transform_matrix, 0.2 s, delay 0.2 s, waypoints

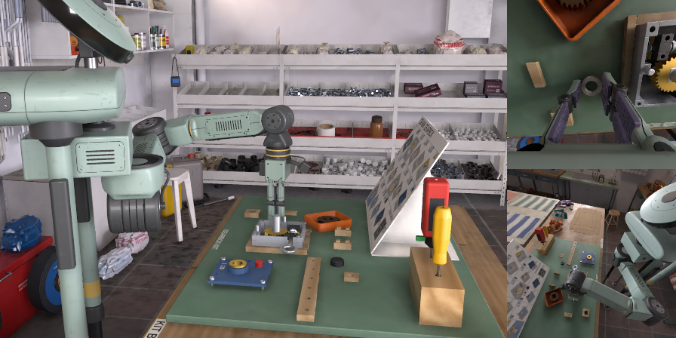R 587 176 51, 1 0 -100, -42 -91 0, 32. Base. Camera 269 -1188 502, 18 96 -23, 98 -18 -1
matrix: 0.907 -0.422 0.005 0.587 -0.422 -0.907 -0.003 0.176 0.006 0.000 -1.000 0.051; gripper: 0.032
base: 0.000 0.000 0.000

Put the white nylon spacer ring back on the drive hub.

matrix: 0.910 -0.414 -0.003 0.586 -0.414 -0.910 -0.005 0.173 0.000 0.006 -1.000 0.093; gripper: 0.025
